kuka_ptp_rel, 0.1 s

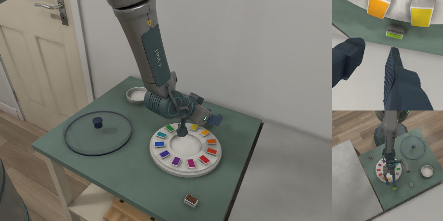R joints 53 59 104 -18 -39 7, 499 -543 848, 64 -52 -57, 63 77 0, 31. Torso joints 236. Base. Camera -150 -476 1336, 79 9 -60, 14 -99 4

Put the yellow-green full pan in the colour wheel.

PTP_REL {A1 -0.23, A2 1.10, A3 -2.20, A4 -2.85, A5 0.87, A6 1.58}
GRIP(41.5)
